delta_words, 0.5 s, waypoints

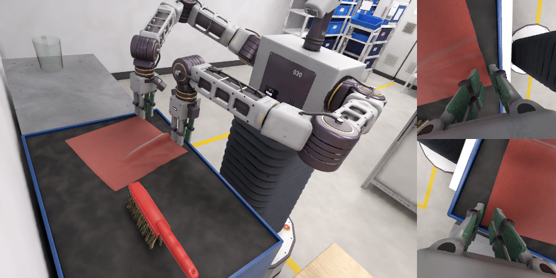R -160 513 832, 0 100 0, -67 0 -74, 22. L -11 506 695, 0 100 0, 67 0 74, 22. Camera 1512, 9 58 81, 99 -16 0

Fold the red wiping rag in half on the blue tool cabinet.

R left 1 down 29 near 1 tipaway 0 L left 1 down 28 near 2 tipaway 0
